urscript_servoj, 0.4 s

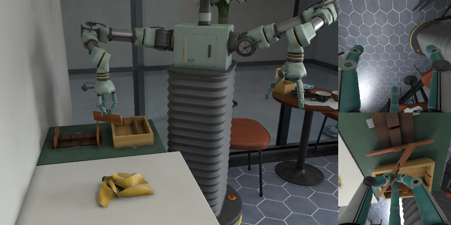R joints 109 63 -124 113 -110 81 34, 430 -347 143, 1 5 -100, -98 18 0, 0, tips 0 -10 147, 5 5 146, -6 5 145. L joints -11 117 4 121 -94 83 -83, 346 428 263, 0 0 -100, 0 -100 0, 142, tips 0 82 147, 71 -41 147, -71 -41 147. Torso joints 401. Base. Camera 1609 361 641, -89 -30 -35, -33 95 0
servoj([1.8983, 1.1009, -2.1617, 1.9701, -1.9264, 1.4156, 0.5876]) # right
rq_move(255) # right
set_thumb([0.000, -0.010, 0.147]) # right
set_index([0.005, 0.005, 0.146]) # right
set_middle([-0.006, 0.005, 0.145]) # right
servoj([-0.1880, 2.0420, 0.0715, 2.1138, -1.6451, 1.4536, -1.4433]) # left
rq_move(0) # left
set_thumb([0.000, 0.082, 0.147]) # left
set_index([0.071, -0.041, 0.147]) # left
set_middle([-0.071, -0.041, 0.147]) # left
set_torso([0.401])
set_base([0.000, 0.000, 0.0000])

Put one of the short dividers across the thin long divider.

servoj([1.8883, 1.0457, -2.1500, 2.0805, -1.9215, 1.3844, 0.3872]) # right
rq_move(217) # right
set_thumb([0.000, 0.013, 0.132]) # right
set_index([-0.019, -0.011, 0.125]) # right
set_middle([0.019, -0.011, 0.125]) # right
set_base([0.000, 0.000, 0.0002])
